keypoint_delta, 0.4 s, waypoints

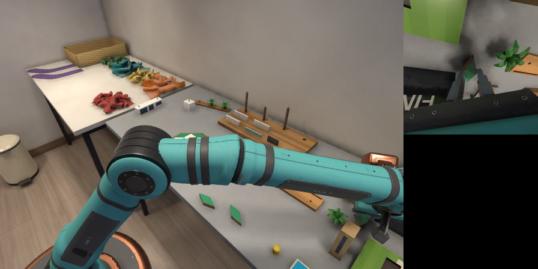R 440 603 404, 13 91 39, -95 0 32, 28. Base. Camera 637, -3 59 81, 100 5 0

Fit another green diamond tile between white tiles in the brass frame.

R466429521492501503499501498 B500500500
